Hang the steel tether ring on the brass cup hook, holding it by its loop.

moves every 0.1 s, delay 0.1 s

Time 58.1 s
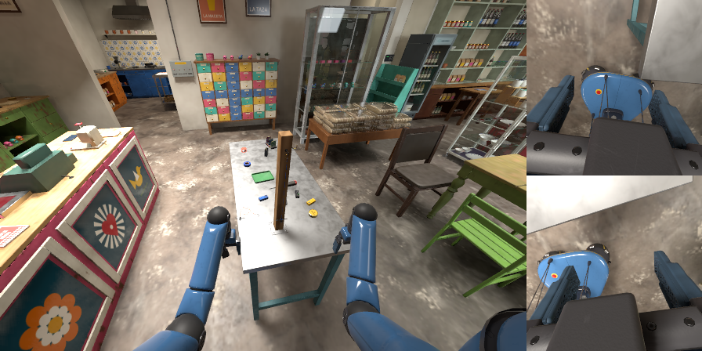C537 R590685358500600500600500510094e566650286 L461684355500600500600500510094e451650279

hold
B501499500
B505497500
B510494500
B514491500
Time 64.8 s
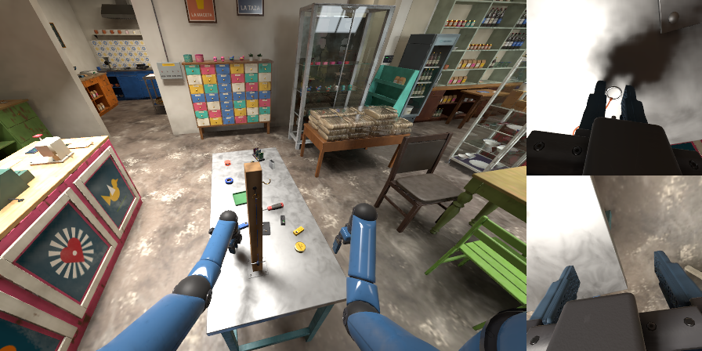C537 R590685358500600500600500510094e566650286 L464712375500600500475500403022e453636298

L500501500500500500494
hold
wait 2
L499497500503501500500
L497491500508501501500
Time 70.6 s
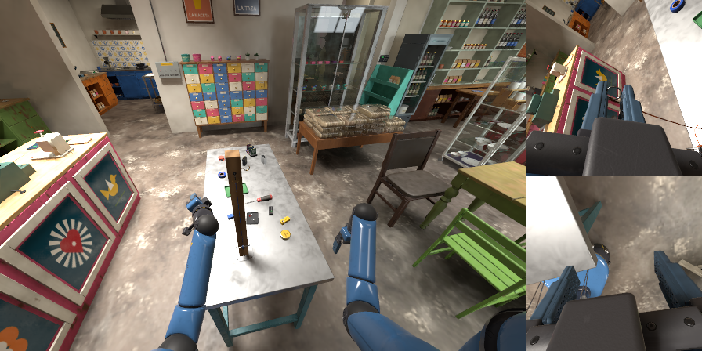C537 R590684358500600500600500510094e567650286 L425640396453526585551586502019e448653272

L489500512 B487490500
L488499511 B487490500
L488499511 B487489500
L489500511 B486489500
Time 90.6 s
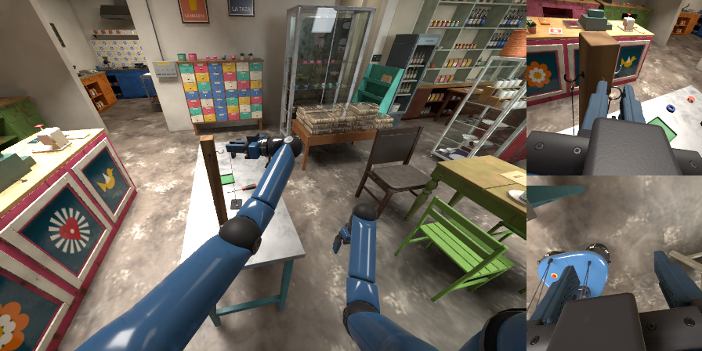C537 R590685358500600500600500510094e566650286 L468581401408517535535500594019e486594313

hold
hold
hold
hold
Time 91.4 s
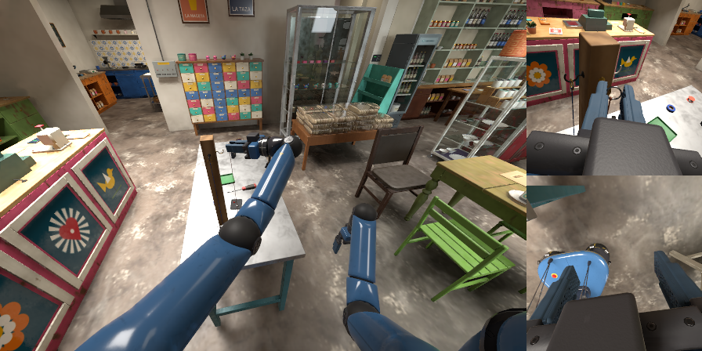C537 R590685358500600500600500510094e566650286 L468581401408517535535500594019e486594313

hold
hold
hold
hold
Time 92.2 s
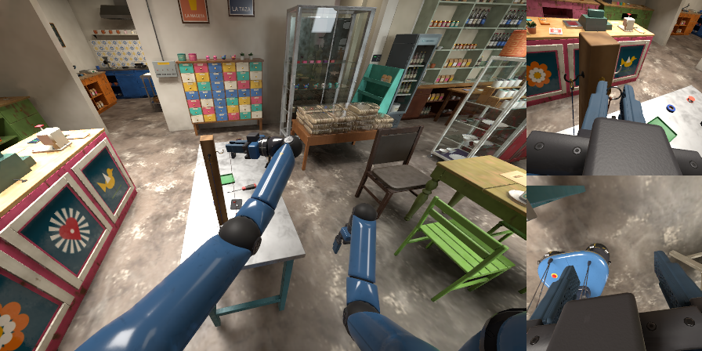C537 R590685358500600500600500510094e566650286 L468581401408517535535500594019e486594313

hold
hold
hold
hold
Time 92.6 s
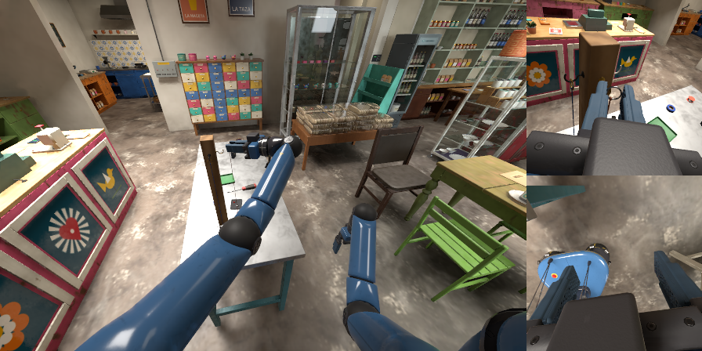C537 R590685358500600500600500510094e566650286 L468581401408517535535500594019e486594313

hold
L499500500499500497500
L498500501498500494500
L497500501497500492500
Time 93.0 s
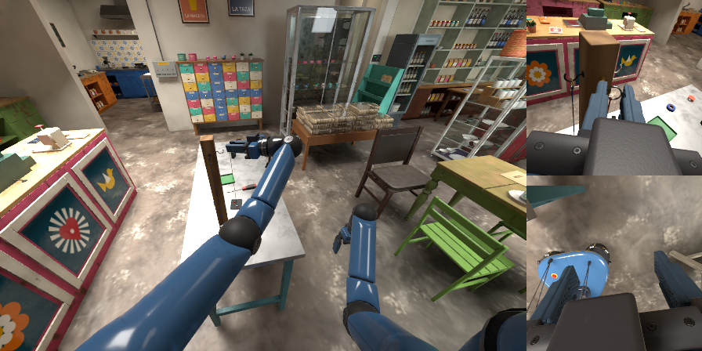C537 R590685358500600500600500510094e566650286 L468581401408520535535500594019e486593313

L496501501497500491500
L495501501497500490500
L496501501496500490500
L496501501496500491500
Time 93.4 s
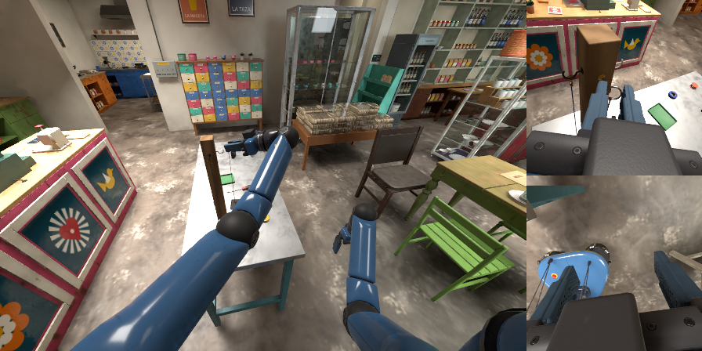C537 R590685358500600500600500510094e566650286 L466582402412534533535500594019e484589315

L496502501496500491500
L496502501496500490500
L495502500496500489500
L495504500496500488500
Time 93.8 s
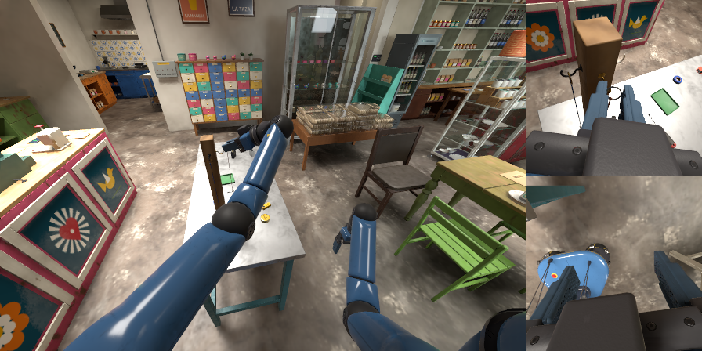C537 R590685358500600500600500510094e566650286 L465583402418549531535501594019e482585317

L494505500497499489500
L494506500498499493500
L495507499498500496500
L496507499500500502500
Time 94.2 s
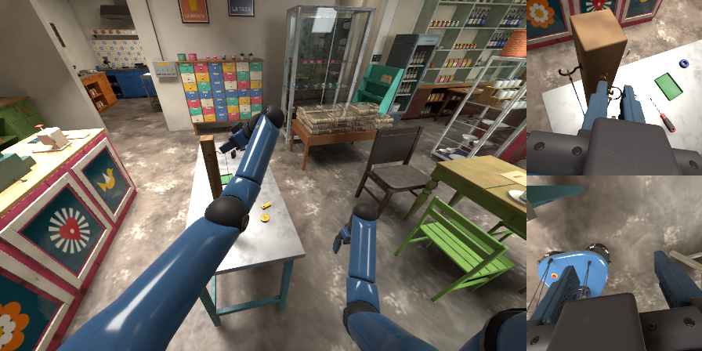C537 R590685358500600500600500510094e566650286 L462586402426561528535500594019e479584319

L497507500503500507500
L499505500505500512500
L499503499506500515500
L499503499506500516500
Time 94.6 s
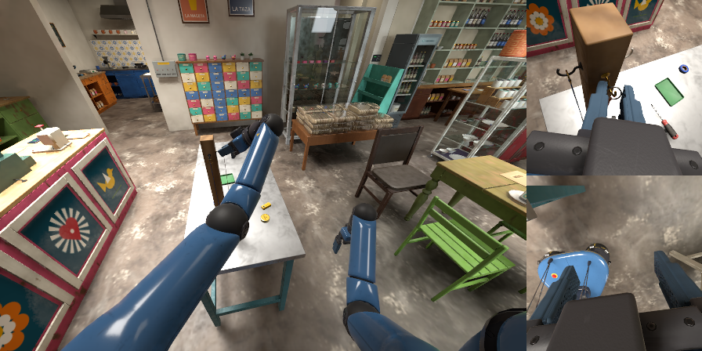C537 R590685358500600500600500510094e566650286 L461588402420552530535500594019e480589317

L498503499506500516500
L498503499504500513500
L500503499503500509500
hold
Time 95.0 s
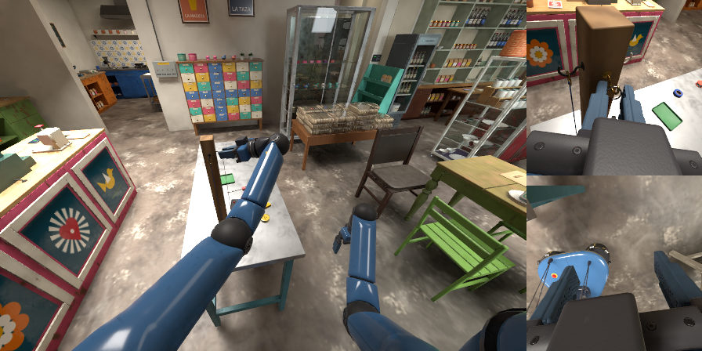C537 R590685358500600500600500510094e566650286 L460590402411531533535500594019e481598314

L500500500
hold
hold
hold
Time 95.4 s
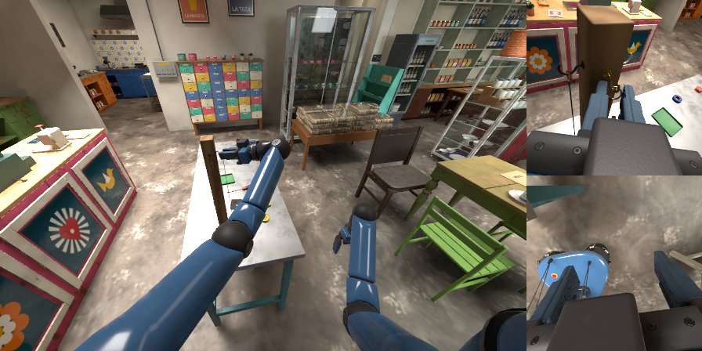C537 R590685358500600500600500510094e566650286 L460590402410527533535500594019e481599314

hold
hold
hold
hold
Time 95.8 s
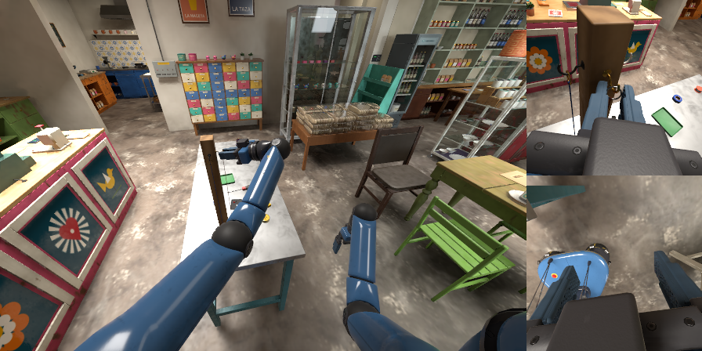C537 R590685358500600500600500510094e566650286 L460590402410527533535500594019e481599314

hold
hold
hold
hold
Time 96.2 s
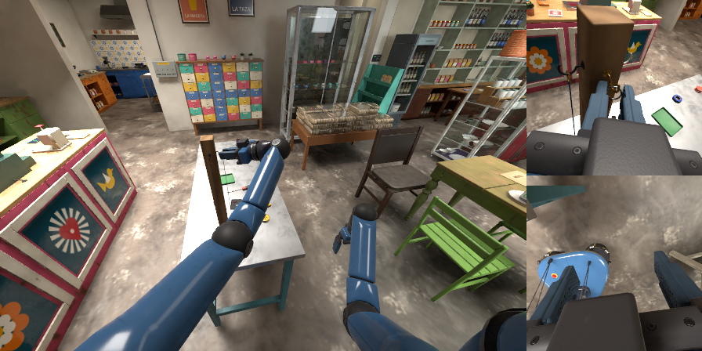C537 R590685358500600500600500510094e566650286 L460590402410527533535500594019e481599314

hold
hold
hold
hold
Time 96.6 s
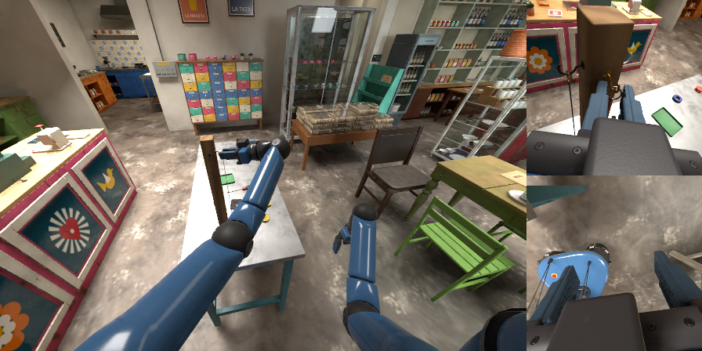C537 R590685358500600500600500510094e566650286 L460590402410527533535500594019e481599314

hold
hold
hold
hold
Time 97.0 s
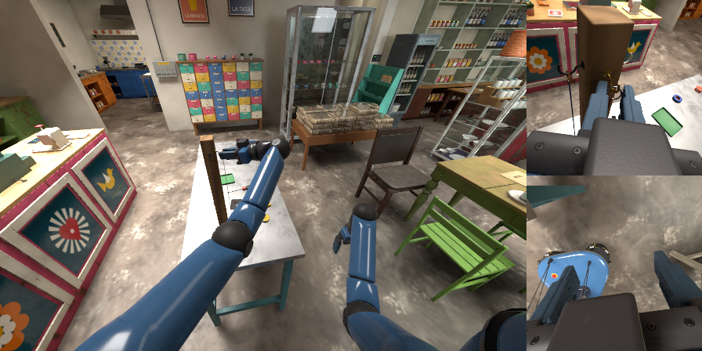C537 R590685358500600500600500510094e566650286 L460590402410527533535500594019e481599314

hold
hold
hold
hold
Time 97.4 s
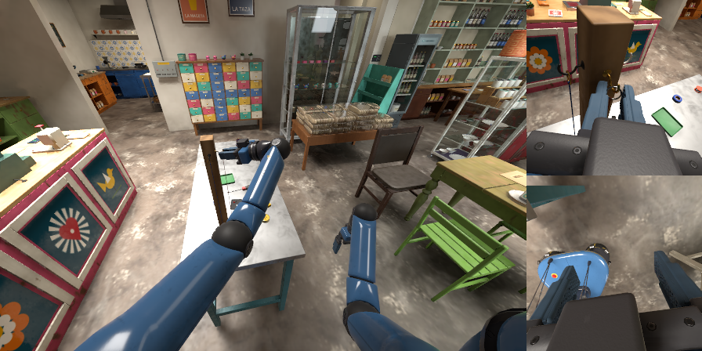C537 R590685358500600500600500510094e566650286 L460590402410527533535500594019e481599314

hold
hold
hold
hold
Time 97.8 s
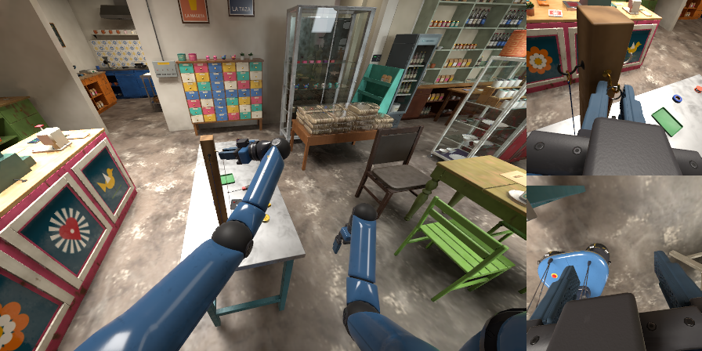C537 R590685358500600500600500510094e566650286 L460590402410527533535500594019e481599314

hold
hold
hold
hold
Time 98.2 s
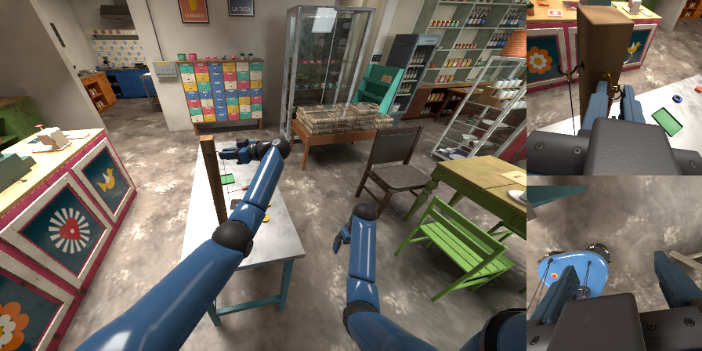C537 R590685358500600500600500510094e566650286 L460590402410527533535500594019e481599314

hold
hold
hold
hold
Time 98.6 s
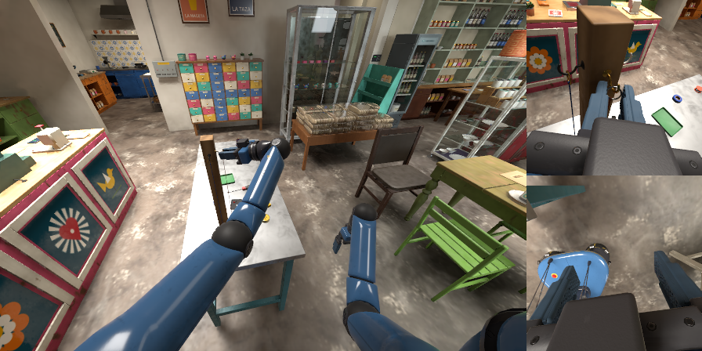C537 R590685358500600500600500510094e566650286 L460590402410527533535500594019e481599314

hold
hold
hold
hold
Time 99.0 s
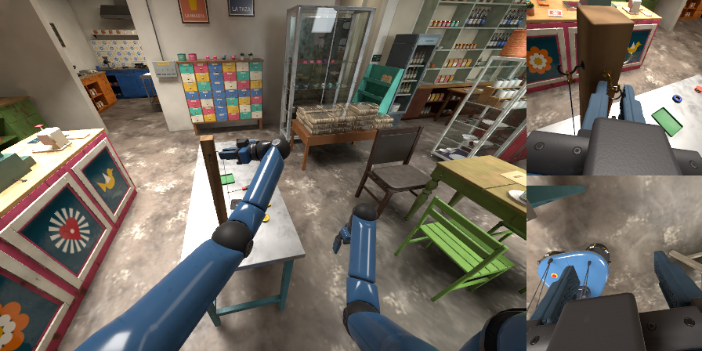C537 R590685358500600500600500510094e566650286 L460590402410527533535500594019e481599314

hold
hold
hold
hold
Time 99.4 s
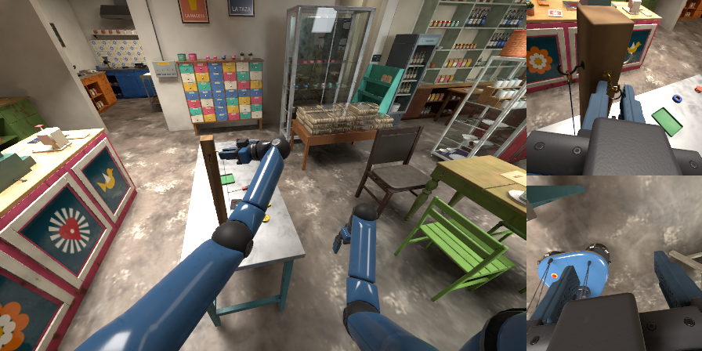C537 R590685358500600500600500510094e566650286 L460590402410527533535500594019e481599314

hold
hold
hold
hold
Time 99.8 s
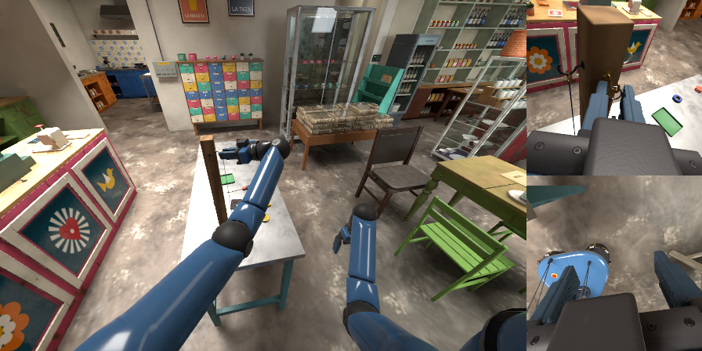C537 R590685358500600500600500510094e566650286 L460590402410527533535500594019e481599314

hold
hold
hold
hold
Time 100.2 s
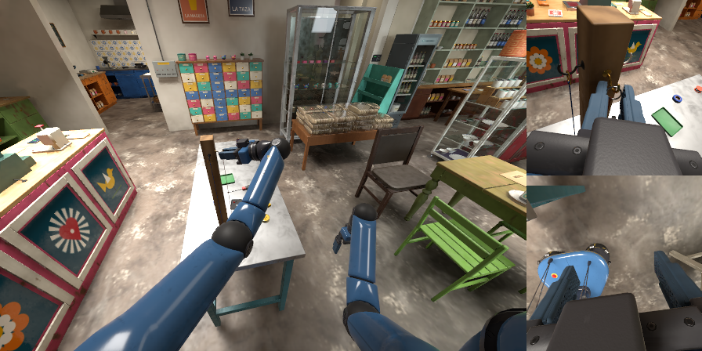C537 R590685358500600500600500510094e566650286 L460590402410527533535500594019e481599314

hold
hold
hold
hold
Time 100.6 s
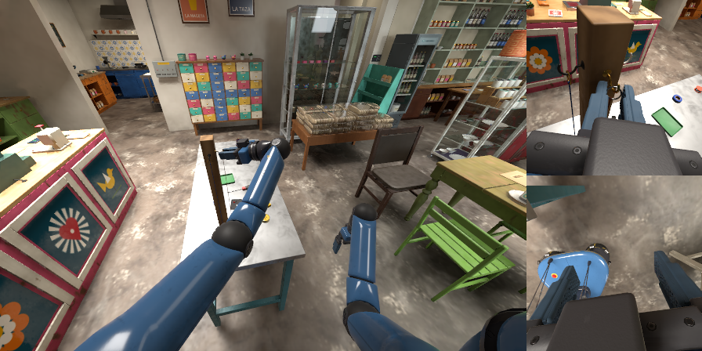C537 R590685358500600500600500510094e566650286 L460590402410527533535500594019e481599314

hold
hold
hold
hold
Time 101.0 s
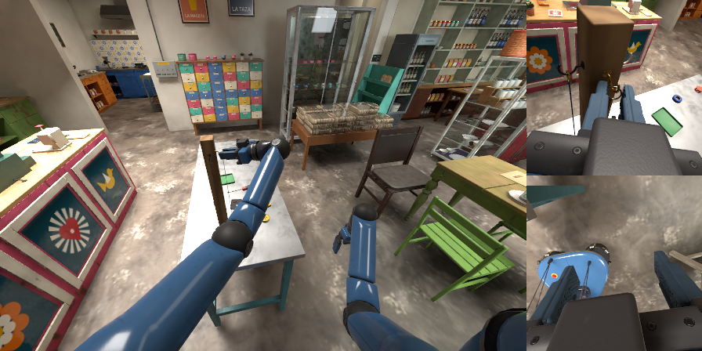C537 R590685358500600500600500510094e566650286 L460590402410527533535500594019e481599314

hold
hold
hold
hold
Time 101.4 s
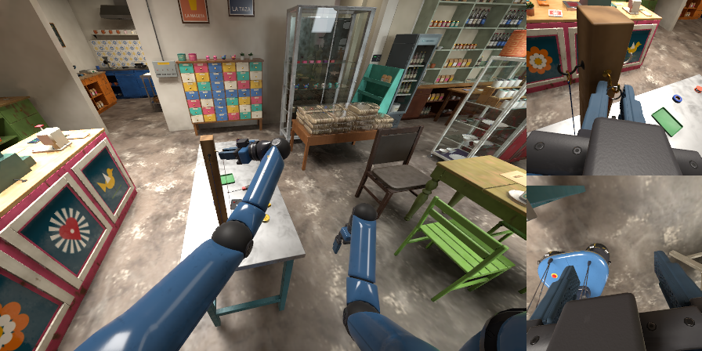C537 R590685358500600500600500510094e566650286 L460590402410527533535500594019e481599314

hold
hold
hold
hold
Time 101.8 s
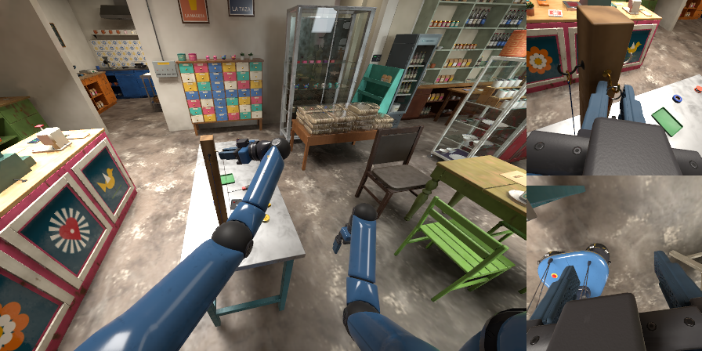C537 R590685358500600500600500510094e566650286 L460590402410527533535500594019e481599314

hold
hold
hold
hold
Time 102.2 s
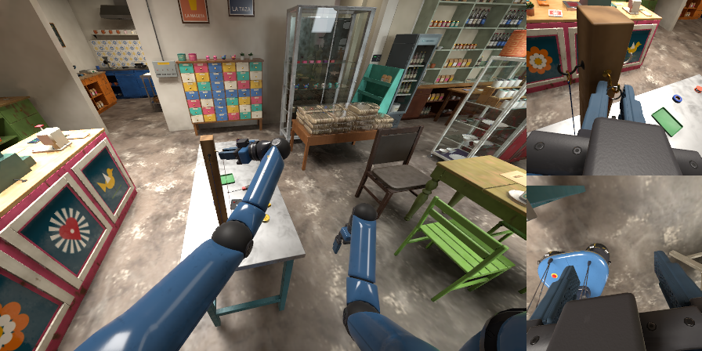C537 R590685358500600500600500510094e566650286 L460590402410527533535500594019e481599314

hold
hold
hold
hold
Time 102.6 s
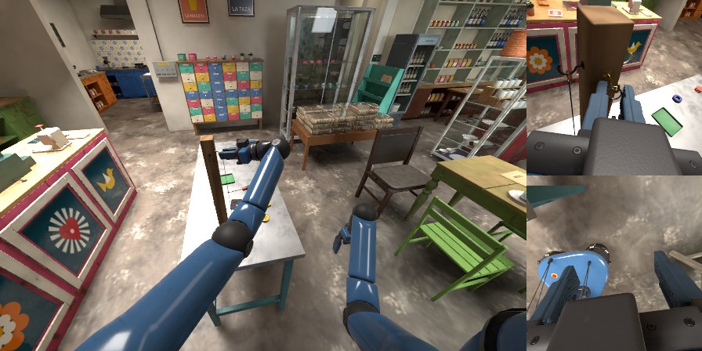C537 R590685358500600500600500510094e566650286 L460590402410527533535500594019e481599314

hold
hold
hold
hold
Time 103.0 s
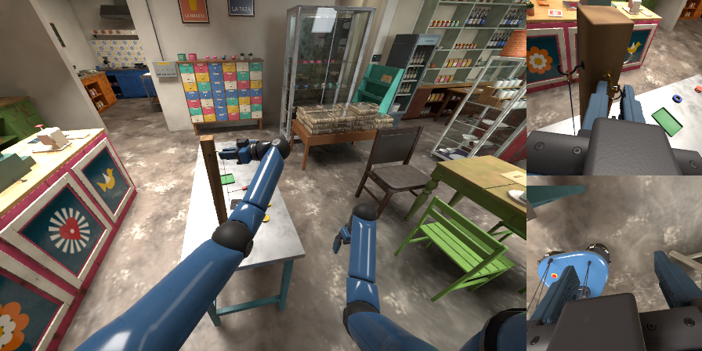C537 R590685358500600500600500510094e566650286 L460590402410527533535500594019e481599314

hold
hold
hold
hold
